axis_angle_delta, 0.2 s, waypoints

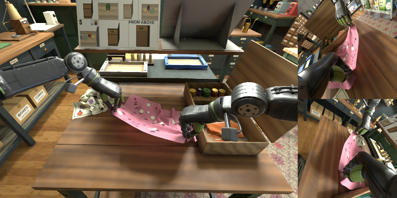R 394 -123 136, 1 -1 -100, 50 87 0, 0, tips 16 39 125, 20 51 126, 3 46 125, -13 47 121, -27 49 109. L 524 156 133, 1 0 -100, -2 100 0, 0, tips 13 -38 125, 20 -51 126, 3 -52 126, -13 -47 121, -27 -49 109. Base. Head 0 40. Camera 108 14 538, 76 -1 -65, 0 -100 1

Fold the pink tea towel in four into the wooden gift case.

right position: -0.9 -0.1 5.6; rotation: 0.12 0.11 0.99 3.1; gripper: 0.1; thumb: 0.2 3.0 -1.5; index: 0.0 -1.7 -0.8; middle: 0.1 -0.7 -0.4; ring: 0.0 0.1 0.0; little: -0.1 0.1 0.0
left position: -4.2 1.1 5.6; rotation: -0.02 -0.03 1.00 6.6; gripper: 0.0; thumb: 0.5 -3.4 -1.6; index: 0.0 1.9 -0.8; middle: 0.2 0.9 -0.4; ring: 0.0 -0.1 0.0; little: 0.0 0.0 0.0
base: 0.0 0.0 0.0
head: 0.0 0.7
